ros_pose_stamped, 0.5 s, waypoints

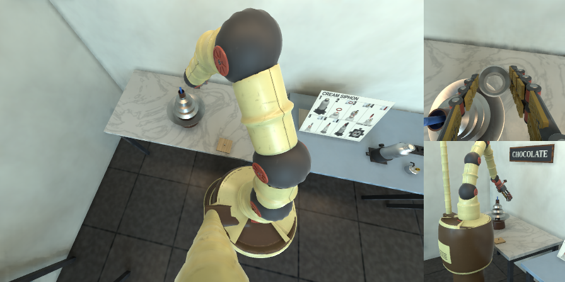R 689 257 352, 65 -2 -76, -3 -100 0, 54. Camera 34 194 1067, 36 -1 -93, -1 -100 0
pose: {position: {x: 0.6887, y: 0.2568, z: 0.3515}, orientation: {x: 0.939, y: -0.012, z: 0.344, w: 0.006}}
gripper: {position: 0.0543}

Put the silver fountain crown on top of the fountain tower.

pose: {position: {x: 0.6434, y: 0.3413, z: 0.4129}, orientation: {x: 0.938, y: 0.054, z: 0.343, w: -0.019}}
gripper: {position: 0.0452}
